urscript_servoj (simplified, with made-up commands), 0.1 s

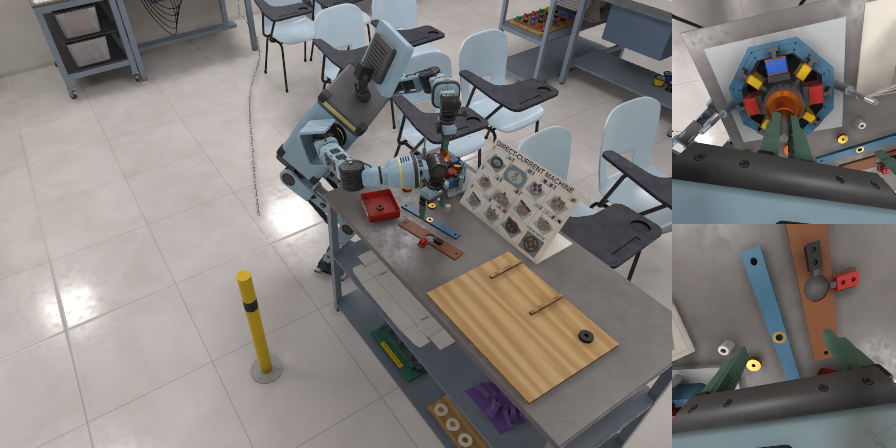R joints 142 49 -99 78 -80 96 53, 603 -365 78, -1 0 -100, -41 -91 0, 104. L joints 148 0 -91 64 110 -98 98, 552 -45 159, 0 -1 -100, 53 -85 1, 12. Torso joints 253. Base. Camera 956 -1867 1395, -34 66 -67, 91 42 -4
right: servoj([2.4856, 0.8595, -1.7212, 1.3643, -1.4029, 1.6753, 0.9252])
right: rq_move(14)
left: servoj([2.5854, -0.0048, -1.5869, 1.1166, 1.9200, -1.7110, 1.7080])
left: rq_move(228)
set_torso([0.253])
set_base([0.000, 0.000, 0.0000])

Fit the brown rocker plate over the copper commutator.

right: servoj([2.4711, 0.8959, -1.7280, 1.2641, -1.4330, 1.6683, 0.7610])
left: servoj([2.5920, -0.0041, -1.5827, 1.1141, 1.9251, -1.7185, 1.7067])
left: rq_move(255)
set_base([0.000, 0.000, 0.0001])
